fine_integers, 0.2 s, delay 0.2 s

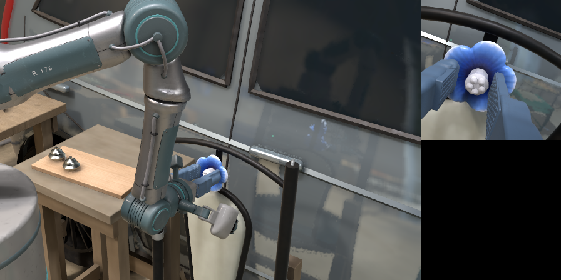R 375 -444 910, 90 -40 -15, -40 -92 3, 38. Base. Camera -802 -616 1623, 88 14 -46, 17 -99 3
37518,-44375,91025,21485,-4276,18296,3757,0,0,0

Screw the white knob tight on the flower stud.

37954,-43781,92272,18431,4975,12736,3757,3,-22,0
